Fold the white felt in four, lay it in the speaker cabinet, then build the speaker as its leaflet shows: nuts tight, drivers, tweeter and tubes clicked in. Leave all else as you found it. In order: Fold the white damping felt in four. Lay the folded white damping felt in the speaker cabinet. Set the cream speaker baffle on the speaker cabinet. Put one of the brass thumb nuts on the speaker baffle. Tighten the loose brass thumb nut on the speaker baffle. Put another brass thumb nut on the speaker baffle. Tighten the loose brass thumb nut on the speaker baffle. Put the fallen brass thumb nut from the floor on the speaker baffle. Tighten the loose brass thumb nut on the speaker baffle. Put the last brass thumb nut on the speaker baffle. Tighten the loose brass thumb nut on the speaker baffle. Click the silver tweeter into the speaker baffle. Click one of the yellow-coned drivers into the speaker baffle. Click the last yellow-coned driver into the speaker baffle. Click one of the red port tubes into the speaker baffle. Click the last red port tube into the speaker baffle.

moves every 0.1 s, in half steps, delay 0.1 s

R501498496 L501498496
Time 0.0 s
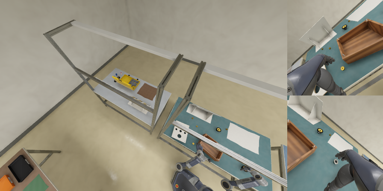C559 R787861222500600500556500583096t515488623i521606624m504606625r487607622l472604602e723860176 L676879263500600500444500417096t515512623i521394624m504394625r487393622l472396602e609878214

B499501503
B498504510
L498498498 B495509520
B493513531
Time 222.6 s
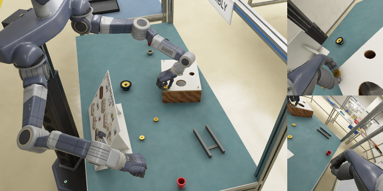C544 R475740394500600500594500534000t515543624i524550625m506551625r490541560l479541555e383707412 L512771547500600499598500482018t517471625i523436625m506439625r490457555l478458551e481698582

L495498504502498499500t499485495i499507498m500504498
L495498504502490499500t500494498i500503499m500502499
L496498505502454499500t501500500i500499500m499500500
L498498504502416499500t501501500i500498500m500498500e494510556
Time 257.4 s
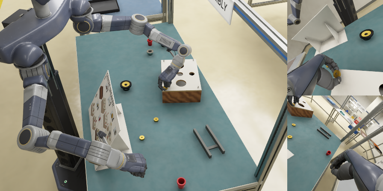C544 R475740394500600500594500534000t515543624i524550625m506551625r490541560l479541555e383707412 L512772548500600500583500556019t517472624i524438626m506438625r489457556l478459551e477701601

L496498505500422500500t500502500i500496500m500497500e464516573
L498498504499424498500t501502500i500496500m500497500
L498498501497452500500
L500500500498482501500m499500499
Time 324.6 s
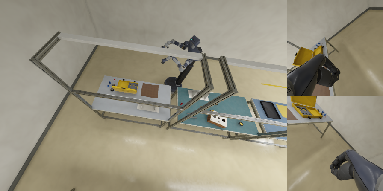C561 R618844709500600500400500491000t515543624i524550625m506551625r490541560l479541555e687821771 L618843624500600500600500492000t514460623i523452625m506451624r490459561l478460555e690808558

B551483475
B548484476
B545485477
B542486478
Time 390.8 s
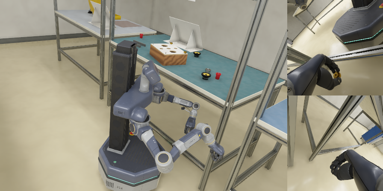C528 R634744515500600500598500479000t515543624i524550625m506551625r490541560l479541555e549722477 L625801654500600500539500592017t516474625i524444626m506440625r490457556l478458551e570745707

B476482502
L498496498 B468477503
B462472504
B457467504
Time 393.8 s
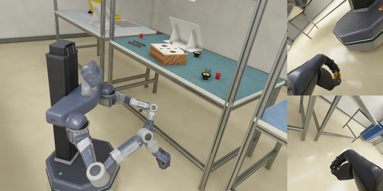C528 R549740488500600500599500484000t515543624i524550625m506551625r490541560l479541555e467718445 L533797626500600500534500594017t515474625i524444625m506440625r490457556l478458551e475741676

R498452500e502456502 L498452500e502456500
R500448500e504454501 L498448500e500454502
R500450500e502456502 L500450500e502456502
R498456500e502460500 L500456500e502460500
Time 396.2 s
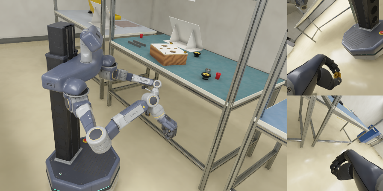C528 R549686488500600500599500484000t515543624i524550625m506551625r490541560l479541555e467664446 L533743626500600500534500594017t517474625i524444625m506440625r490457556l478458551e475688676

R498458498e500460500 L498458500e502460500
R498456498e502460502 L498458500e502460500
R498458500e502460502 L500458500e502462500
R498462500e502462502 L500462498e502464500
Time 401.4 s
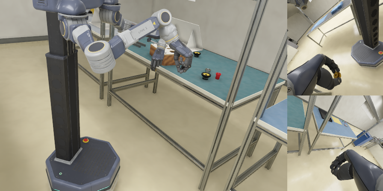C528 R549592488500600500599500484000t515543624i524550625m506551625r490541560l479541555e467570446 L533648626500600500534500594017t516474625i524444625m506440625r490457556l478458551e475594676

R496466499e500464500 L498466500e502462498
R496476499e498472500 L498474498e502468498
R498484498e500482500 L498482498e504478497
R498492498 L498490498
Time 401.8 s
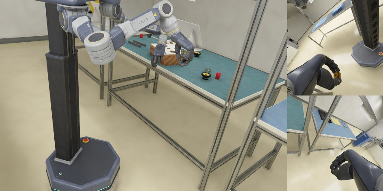C528 R549585488500600500599500484000t515543624i524550625m506551625r490541560l479541555e467563445 L533641626500600500534500594017t516474625i524444625m506440625r490457556l478458551e475586676

hold
L498496500
R498496500
hold
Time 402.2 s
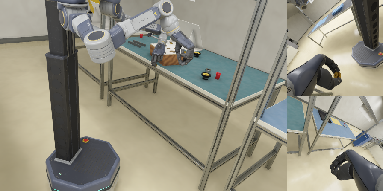C528 R549584488500600500599500484000t515543624i524550625m506551625r490541560l479541555e466562445 L533640626500600500534500594017t516474625i524444625m506440625r490457556l478458551e475585676

hold
R498504502507504503500t501500500i499501500m500501500r500500501 L502496487499496504500
R499512506518512509500t500490501i501510501m500511501r500500502l500499502 L508492468494488513500
R500520510525518514500t500480501i501518501m500517501l501498503 L512490455491482518500
R500524512527518515500t500478500i500520500m500521500r500500502l500498503 L513490451492480520500
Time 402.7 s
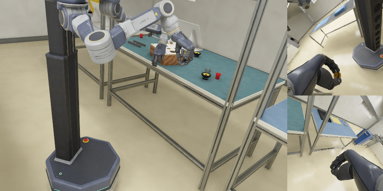C528 R549585489497600506598504480000t515541624i524553625m506554625r490541561l479540555e467563446 L534640623495600498530503595017t516474625i524444625m506440625r490457556l478458551e477585675

R501524514527518515500t500485500i499515500r500500502l500499502 L515490450492480520500
R499524515527520515500r500500502l500500502 L513490451492480520500e533506481
R499522515529520515500m500502500r500500502 L513488449492480520500e529504482
R500524512529520515500r500500502 L513490451492480520500e529506480
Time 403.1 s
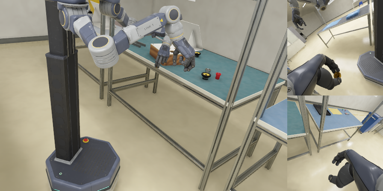C528 R550591493488595527593521469038t515520624i524573626m506574625r490541564l479538559e470568449 L537638612481598490514513598017t516474625i524444625m506440625r490457556l478458551e484588671

R500526512527520515500 L513490451492480520500
R498526513527520515500r500499501 L513490451491480518500
R499524515529520515500 L513490451491480518500
R499524515529520515500 L513492451492480520500
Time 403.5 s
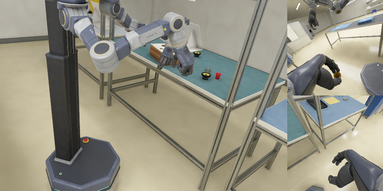C528 R550596497483585549584539462040t515519625i524574626m506574625r490541566l479539560e470574451 L540636601468593480496520598017t516474625i524444625m506440625r490457556l478458551e489590667

R498526513527520515500e497524507 L513490451490480520500
R498526513527518515500 L511490451490480520500e519510482
R498526513527520513500 L513492451492480520500
R497526515529520513500 L513492453492480520500
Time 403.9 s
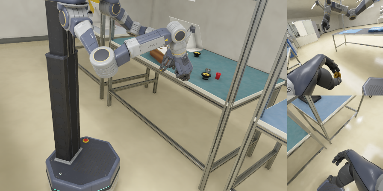C528 R550601501483570569572556460040t515519625i524574626m506574625r490540566l479539560e469580453 L543634590458585468478525594017t516474625i524444625m506440625r490457556l478458551e492593663

R497526515529520515500 L511492451492480520500
R497526515527520515500 L511490451492480520500
R497526517527520515500 L511490451491480518500
R497526517529520515500 L511492451492480520500i498508497m499509495e509510482
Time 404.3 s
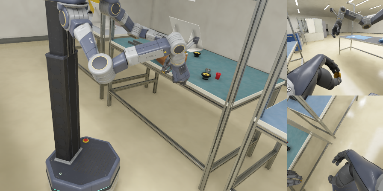C528 R550607505488552584560572464040t515519625i524574626m506574625r490540566l479539560e467587455 L546632578451575456461526588017t516474625i524444625m506440625r490457556l478458551e494596658

R497528517529518515500 L511492453492480520500e509508482
R497528515527518515500 L511492453492480520500e506512480
R497526515527520515500 L511492451490480520500e504516481
R495526517527520515500 L509492451490480520500e504514481
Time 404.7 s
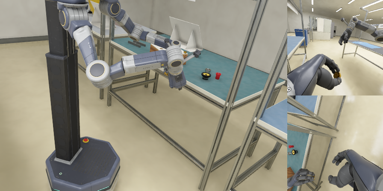C528 R551612509496532595546585474040t515519625i524574626m506574625r490540566l479539560e464595459 L549630567447564444444523580017t516474625i524444625m506441625r490457556l478458551e496598654

R495528517529520515500 L509492453492480520500
R495528517529520515500 L509492451492480520500
R496528519527520513500 L511492451492480520500
R496526519527520515500 L509492451492480520500
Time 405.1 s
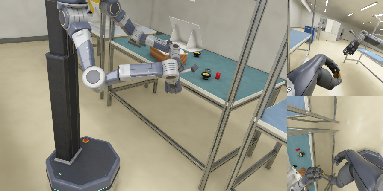C528 R551618513509510599532594487040t515519625i524574626m506574625r490540566l479539560e460603463 L552628556447552432430519569017t516474625i524444625m506441624r490457556l478458551e496601650

R496526519529520515500 L509492451491480518500
R496528519527520515500 L509492451491480518500m500508497e503510483
R496528519527520515500 L509492451492480520500
R496526519527518515500 L509492451492478522500
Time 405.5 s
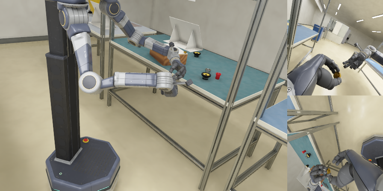C528 R551623517524492597520598504040t515519625i524574626m506574625r490540566l479539560e454611470 L554626545451539422418511557017t516474625i524444625m506441625r490457556l478458551e496604646

R496524519527518513500 L507492454492480520500t500482495
R495520517525516512500 L507492460493484516500t501480494i497509497m500510496
R496514511516510507500 L505494473494488511500t500482495i498508497m500509496
R497506505507504503500e496502501
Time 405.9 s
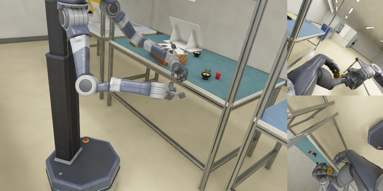C528 R551628521538476589512597521040t515519625i524574626m506574625r490540566l479539560e449617476 L557624535458528414410501544017t516474625i524444625m506440625r490457556l478458551e497606642

R498500502
Lt501482495
hold
hold
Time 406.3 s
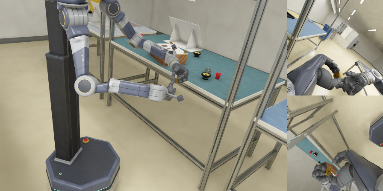C528 R551629521540474588511596524040t515519625i524574626m506574625r490540566l479539560e449617476 L558624533460526412409500542017t516474625i524444625m507440625r490457556l478458551e497607642

hold
L494498501
hold
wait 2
B502502502
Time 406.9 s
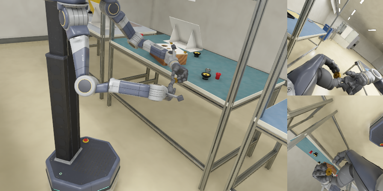C528 R551629521540474588511596524040t515519625i524574626m506574625r490540566l479539560e449617476 L557624533460526412409500542017t516474625i524444625m507440625r490457556l478458551e497607642

B506507507
B512515514
B519523522
B525530528
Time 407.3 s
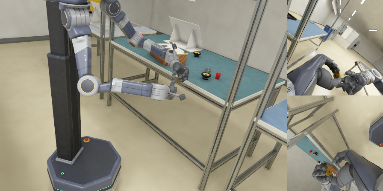C528 R555629525538473589511596525040t515519625i524574626m506574625r490540566l479539560e454617479 L560624537461526411408500540017t516474625i524444625m507440625r490457556l478458551e498607646

B529536534
B533541539
B536546544
B539550547
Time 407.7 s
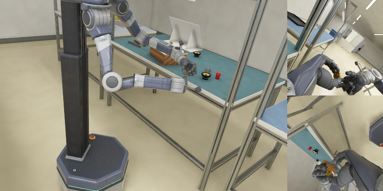C528 R574629552529474592508596525040t515519625i524574626m506574625r490540566l479539560e478617495 L579624564471526408405500530017t516474625i524444625m507440625r490457556l478458551e505607665

B541552549
B542553550
B542554551
B541553550
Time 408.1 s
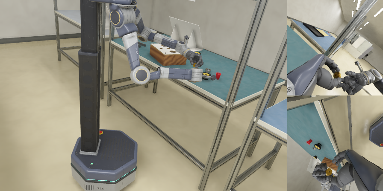C528 R597629592515474595504596526040t515519625i524574626m506574625r490540566l479539560e510617522 L599624606484526405401500516017t516474625i524444625m507440625r490457556l478458551e512607694

B540551548
B537548546
B534544542
B531539537
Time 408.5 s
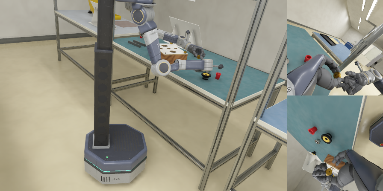C528 R613629636500474597500597526040t515519625i524574626m506574625r490540566l479539560e537617553 L614624650499526403400500501017t516474625i524444625m507440625r490457556l478458551e514607724

R495498495500502500500 B527532531
R497498494 Lt502481495 B521526525
R499498494500500500500 B515519518
L497496493 B509511511
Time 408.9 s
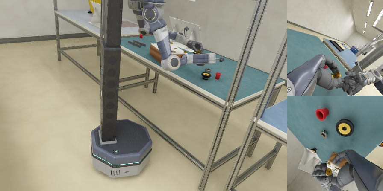C528 R620629667492474596497597526040t515519625i524574626m506574625r490540566l479539560e552618576 L619624680508525404400500492017t516474625i524444625m507440625r490457556l478458551e513607744

B504504504
R497498493
hold
hold
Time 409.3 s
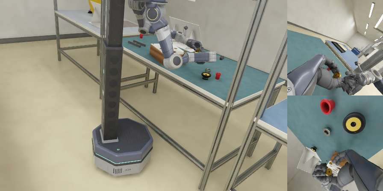C528 R621629672490474596497597526040t515519625i524574626m506574625r490540566l479539560e555617581 L620624685510526404401500490017t516474625i524444625m507440625r490457556l478458551e512607748

hold
hold
R498498500
hold
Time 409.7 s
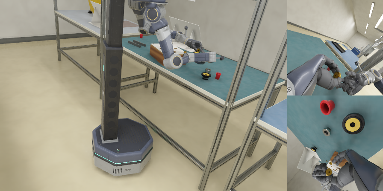C528 R621629672490474596497597526040t515519625i524574626m506574625r490540566l479539560e555617581 L620624685510526404401500490017t516474625i524444625m507440625r490457556l478458551e513607748

hold
hold
R494494513
R493490526
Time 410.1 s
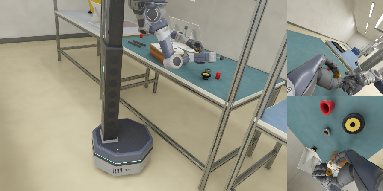C528 R621629672490474596497597526040t515519625i524574626m506574625r490540566l479539560e555617581 L620624685510526404401500490017t516474625i524444625m507440625r490457556l478458551e513607748

R491488528
R492488524
R494492520
R495494515
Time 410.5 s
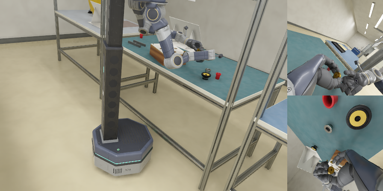C528 R620627678490474596497597526040t515519625i524574626m506574625r490540566l479539560e556617583 L620624685510526404401500490017t516474625i524444625m507440625r490457556l478458551e513607748

R497494515
R497494515
R498496509
hold
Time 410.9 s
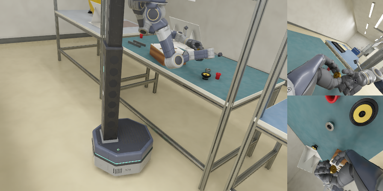C528 R619626681490474596497597526040t515519625i524574626m506574625r490540566l479539560e558617584 L620624685510526404401500490017t516474625i524444625m507440625r490457556l478458551e513607748

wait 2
R496498501t500506500i500494500m500495500
hold
Ri500493500m500495500
Rt500505500i500493500m500495500
